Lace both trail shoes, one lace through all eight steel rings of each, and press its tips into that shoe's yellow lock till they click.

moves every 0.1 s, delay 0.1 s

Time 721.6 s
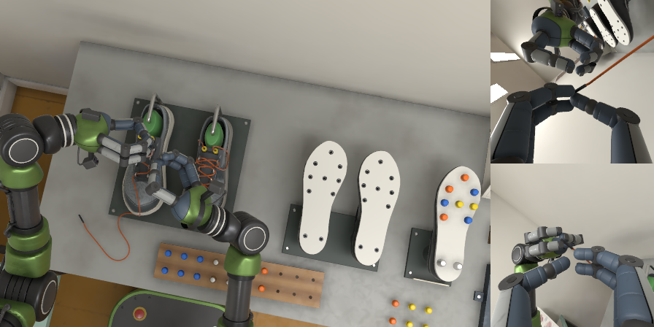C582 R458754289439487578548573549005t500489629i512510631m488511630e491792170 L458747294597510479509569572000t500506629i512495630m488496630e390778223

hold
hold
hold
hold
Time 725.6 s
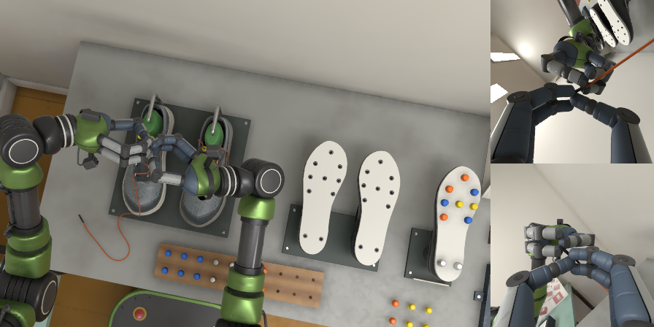C582 R454754294412485545528561574000t500495629i512504632m488503630e496782196 L458747294597510479509569572000t500506629i512495631m488496630e390778223

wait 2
Lt500500499i500501500m500500499
Lt500502500i500498500m500497500
Lt500505501i500496500m500495501
Lm500495501
Li500496500
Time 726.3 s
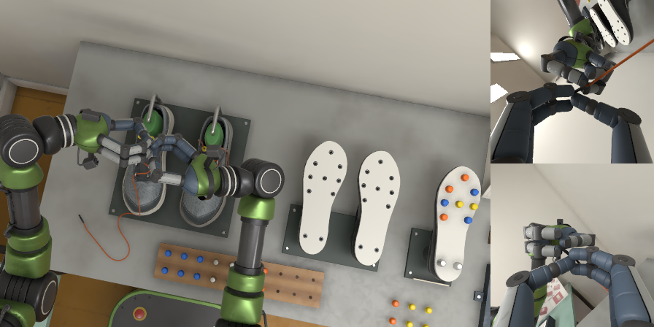C582 R454754294412485545528561574000t500496629i512504632m488503630e496782196 L458747294597510479509569572000t500508629i512492631m488493630e390778223

Li500498500
Lt500501500
Lt500501500
R505501499500500498500 L493499500i500501500
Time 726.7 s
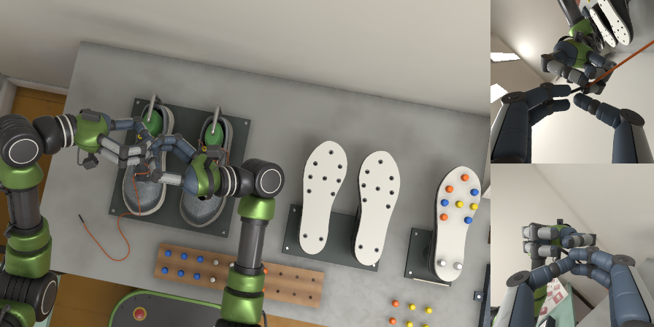C582 R454754294412485545528561574000t500496629i512504632m488503630e496782196 L458747294597510479509569572003t500510629i512490631m488490631e390778223

R512505500499500495500 L484498502
R513511511497502487500 L473501505500497501500
R510517525494503479500 L466506506500493504500
R506524534491504472500 L461515507500488507500
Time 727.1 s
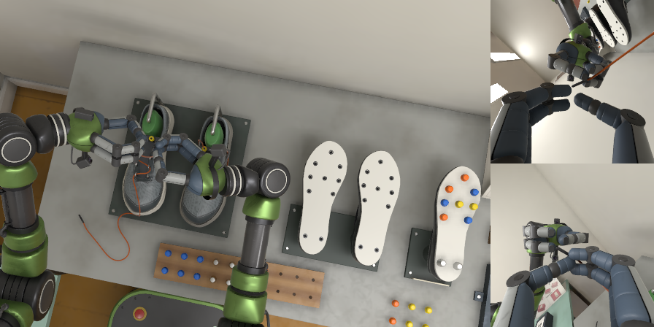C582 R457756296412494546534559573000t500496629i512504632m488503630e498780199 L452747296598510481507569572003t500511629i512491631m488490631e387779223

R504530535489505468500 L457522508499483510500
R503537528487505466500 L458532508497481512500
R502542521485504466500 L461539509495480514500
R502546514484503467500 L468546509492482516500
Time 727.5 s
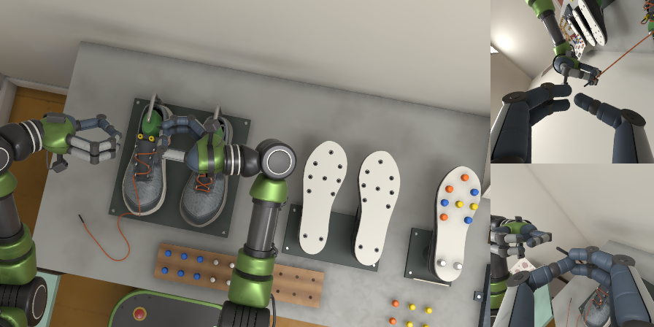C582 R459768308419532549558551564000t500496629i512504632m488503630e499774208 L438756299598522499485570570003t500511629i512491631m488490631e382783216

R501549511483503467500 L474551511490484517500
R500550510483503467500 L480556512488485517500
R500552509483503467500 L483557512487486517500
R499551508483503467500 L484557512486486517500
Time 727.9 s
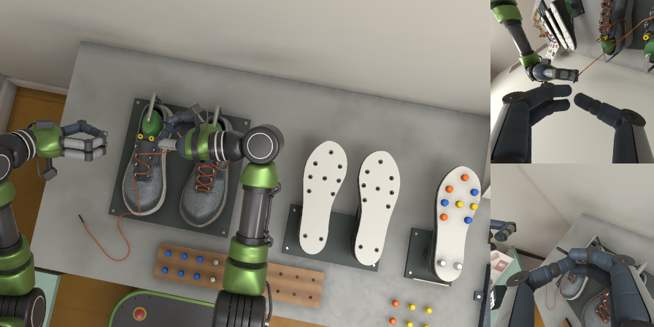C582 R459786312440569541577535553000t500496629i512504632m488503630e496769214 L429774303590541514459572556003t500511629i512491631m488490631e382785212

R499552505484504467500 L484557511486486517500
R498551500486503466500 L485555511487487516500
R497551494488503466500 L486552511488488515500
R495548483492502465500 L487546510489489514500
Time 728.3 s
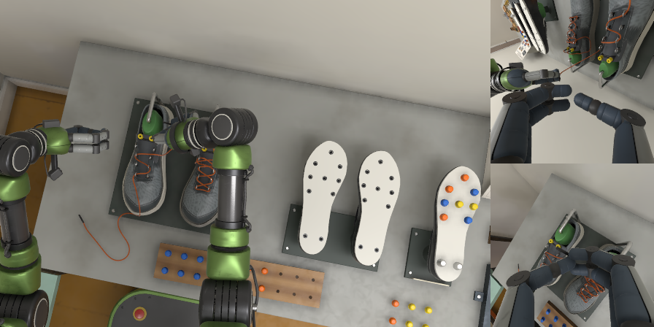C582 R460805313474592528588511546000t500496629i512504632m488503630e488764220 L423794308578559519438570535003t500511629i512491631m488490631e384784213

R494546473496501464500 L489540508490490512500
R489545470499500468500 L491533506492492510500
R485542475501499475500 L493526504494493508500
R482536485501499484500 L496516503496496506500
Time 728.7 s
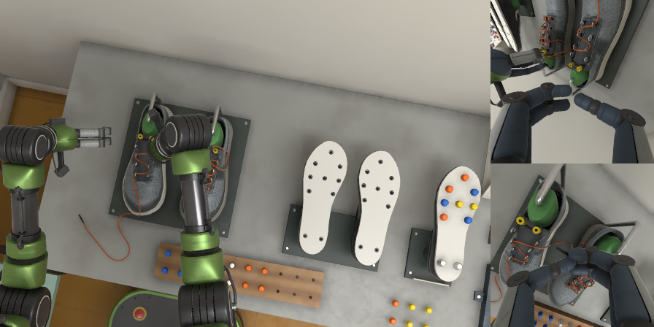C582 R458822306512596524587478545000t500496629i512504632m488503630e478769213 L419809311568571519426565520003t500511629i512491631m488490631e385783215

R482529493 L499508501
R487518498
hold
hold
